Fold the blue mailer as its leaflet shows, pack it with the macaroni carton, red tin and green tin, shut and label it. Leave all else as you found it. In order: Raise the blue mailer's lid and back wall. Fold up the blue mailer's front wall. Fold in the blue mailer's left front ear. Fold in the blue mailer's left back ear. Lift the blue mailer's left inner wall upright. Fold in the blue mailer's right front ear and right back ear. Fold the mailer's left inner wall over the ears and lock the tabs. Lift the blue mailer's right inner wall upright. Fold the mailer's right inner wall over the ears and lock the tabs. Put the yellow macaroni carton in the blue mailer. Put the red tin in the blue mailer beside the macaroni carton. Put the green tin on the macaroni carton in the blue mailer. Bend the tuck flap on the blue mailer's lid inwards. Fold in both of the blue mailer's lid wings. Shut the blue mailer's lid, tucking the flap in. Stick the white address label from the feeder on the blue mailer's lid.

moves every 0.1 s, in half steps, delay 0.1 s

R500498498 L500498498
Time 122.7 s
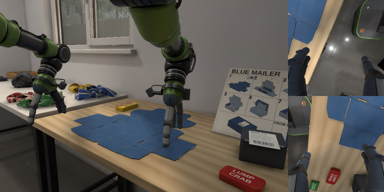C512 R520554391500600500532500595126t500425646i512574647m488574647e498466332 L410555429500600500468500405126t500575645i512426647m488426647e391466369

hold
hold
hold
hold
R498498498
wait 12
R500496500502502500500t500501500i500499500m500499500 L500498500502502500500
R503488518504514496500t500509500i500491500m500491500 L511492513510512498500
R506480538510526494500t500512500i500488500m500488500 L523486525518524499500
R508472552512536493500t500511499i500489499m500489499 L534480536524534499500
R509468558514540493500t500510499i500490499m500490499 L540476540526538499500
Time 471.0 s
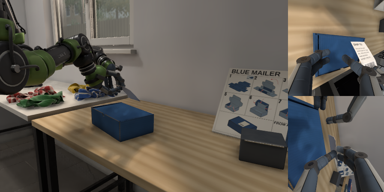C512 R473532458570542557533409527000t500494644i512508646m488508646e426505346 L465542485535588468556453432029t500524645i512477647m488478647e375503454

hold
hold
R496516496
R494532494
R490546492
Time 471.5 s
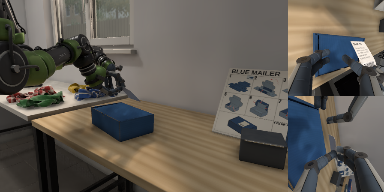C512 R473533458570542557533409527000t500494644i512508646m488508646e425505346 L465542485535588468556453432029t500524645i512477647m488478647e375503454

R490548492500500502500
R486548489498500504500
R485546487494500508500 L504500494
R481544483489500512500 L523506471
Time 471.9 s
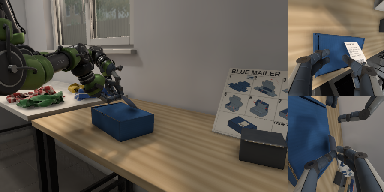C512 R472541457570543557534410527000t500494644i512508646m488508646e425505344 L465542485535588468556453432029t500524645i512477647m488478647e375503454

R479542483487500515500 L549512444
R481542483487500517500 L566516421
R485538485487500517500t500503499m500496499 L574518413
R490526490491500514500 L574518411
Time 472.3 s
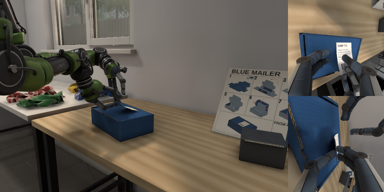C512 R468549454566553553541415533000t500494644i512508646m488508646e425505344 L473544476535588468556453431029t500524645i512477647m488477647e376503452

R494514494494500508500 L572522415
L555532434
L534542455
L515540479
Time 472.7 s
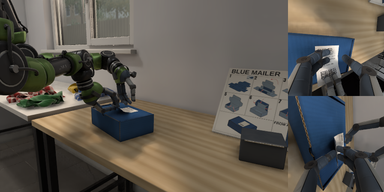C512 R468552453563558551545418536000t500494644i512508646m488508647e425505345 L484549464535588468556453431029t500524645i512477647m488477647e380502450

L504530490
L500520498
L498516500
L498514500m500498501
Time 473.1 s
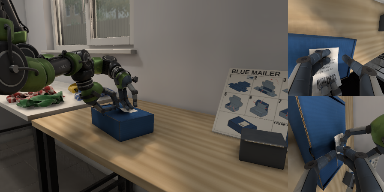C512 R467552453563558551545418536000t500494644i512508646m488508647e425505346 L486553462535588468555453431028t500524645i512478646m488479646e381502450

Lm500496501
Li500497501m500495502
Lm500493502
Li500495502
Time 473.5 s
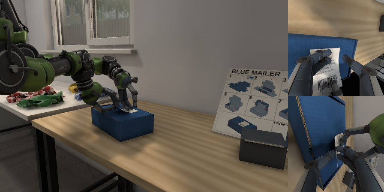C512 R467552453563558551545418536000t500494645i512508646m488508647e425505346 L485554462535588468556453431026t500524645i512480645m488481645e381502451

Lm500492503
Rt500502499i500498499m500498499 Li500494502m500491503
Rt500500499i500499500m500499500 Lm500490503
Rt500498500i500502500m500502500 Li500493502m500489503
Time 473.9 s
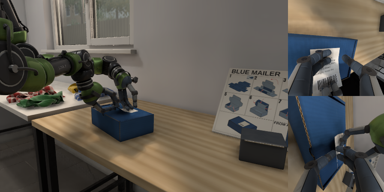C512 R467552453563558551545418536000t500494645i512508646m488508647e425505346 L485554462535588468556453431026t500524645i512479646m488481645e381502451

Rt500497500i500503500m500503500
Rt500496500i500505500m500505500 Li500493503m500488503
Rt500491500i500508500m500508500 Li500492503
Rt500486500i500509500m500509500 Lm500487504
